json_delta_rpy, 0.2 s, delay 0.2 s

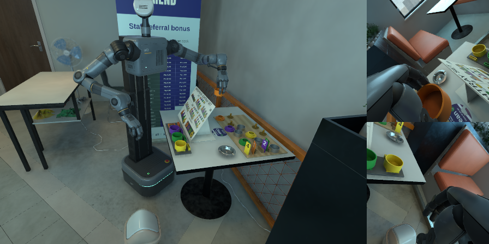R 374 -369 879, -1 -2 -100, 100 9 -1, 34, tips 17 22 123, 26 72 125, 6 72 124, -13 40 67. L 549 233 1069, 0 1 -100, -75 66 0, 64, tips 16 -7 124, 27 -88 125, 6 -87 125, -13 -42 56. Base. Camera 1171 -895 1484, -56 68 -48, 75 66 5

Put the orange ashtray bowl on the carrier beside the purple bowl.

{"right": {"grip": 0.36}, "left": {"position": {"x": -20.8, "y": -40.1, "z": 10.0}, "rotation": {"roll": -0.3, "pitch": -0.3, "yaw": -7.5}, "grip": 0.51}}
